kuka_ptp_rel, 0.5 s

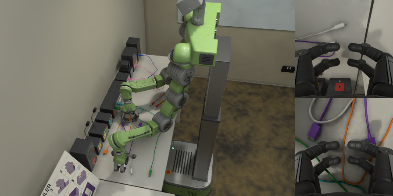R joints -34 14 11 70 164 110 156, 420 137 858, -14 32 -94, 92 39 0, 14, tips 18 -15 131, 18 15 130, -18 15 131, -18 -15 130. L joints 51 8 17 87 123 144 -17, 350 527 924, 0 0 -100, 0 100 0, 14, tips 19 15 130, 18 -15 130, -18 -16 130, -18 15 130. Torso joints 820. Base. Camera -31 1261 2249, 20 -69 -70, -97 -24 -4

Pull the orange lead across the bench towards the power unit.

R: PTP_REL {A1 0.03, A2 1.34, A3 -2.95, A4 1.51, A5 0.06, A6 -0.11, A7 0.00}
R: GRIP(6.8)
R: SET_thumb({thumb_x 0.0, thumb_y 4.4, thumb_z -0.2})
R: SET_index({index_x 0.0, index_y -5.4, index_z -0.1})
R: SET_middle({middle_x 0.0, middle_y -5.7, middle_z -0.6})
R: SET_ring({ring_x 0.0, ring_y 5.7, ring_z -0.1})
L: PTP_REL {A1 -0.01, A2 -1.38, A3 2.99, A4 -1.94, A5 0.50, A6 -0.65, A7 0.51}
L: GRIP(14.3)
SET_torso({t1 -0.9})
